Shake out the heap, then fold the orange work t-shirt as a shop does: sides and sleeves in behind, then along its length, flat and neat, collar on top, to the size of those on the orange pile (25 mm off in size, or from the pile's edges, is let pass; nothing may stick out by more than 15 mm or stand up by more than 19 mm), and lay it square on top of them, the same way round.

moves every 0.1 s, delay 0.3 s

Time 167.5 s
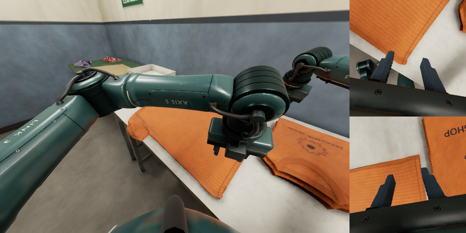C538 R609570358518594530569510428048e621528270 L535570298518596520592491462049e455530309 E500538

R500500500 L500500500500500500500
hold
hold
hold
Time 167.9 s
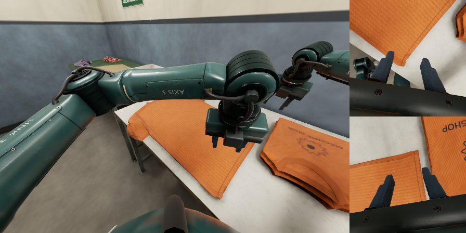C538 R607568356518594529569509428051e621527270 L535568301519596518593488467049e453530309 E500538

R496500501500501501500 L492500501499496500503
R492499502499503502500 L482499502498492501500
R487499503497505503500 L469498504496487501500
R484499504497505504503 L462497506495484501500
R483499504497506505500 L458497507495482502500
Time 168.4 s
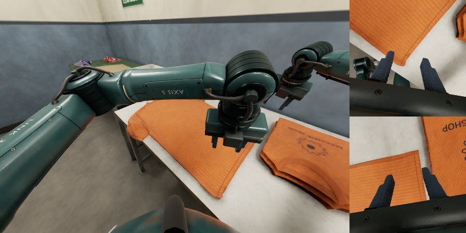C538 R606568356518594529568509428051e621527271 L534568301518597518594488468049e452530309 E500538

R484498503497506505500 L457497508495482502503
R485498502496506505500 L457497508495482502500e462496497
R485498502496506505500 L457497509495481502500e461487493
R486498502497506505500 L458496510495481502500e462487491
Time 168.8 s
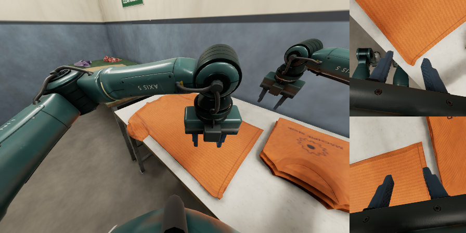C538 R601568358515596524562510423054e618525275 L520567303513598516599488490052e441530310 E500538

R487498501497506504504 L459496510495482502503
R488498501497506504500 L459497511495482502500
R489498500496507505500 L458497511495482502500e466498488
R490498499496507505500 L459497512495482502500e467496486
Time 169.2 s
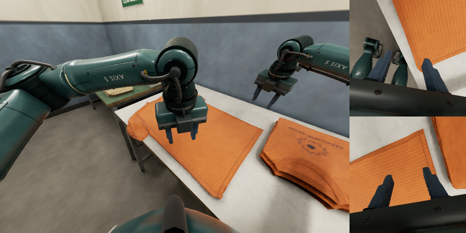C538 R594567359509598518555510417054e614524279 L502565307507599511598491517055e425526308 E500538

R491498499497506505500 L459496513495482502500e469496485
R492499498497506504500 L460496514495482502500e470492483
R494498497497507504500 L460496515496481501503e471491481
R495498496498507502503 L460497516498481501500e473497482
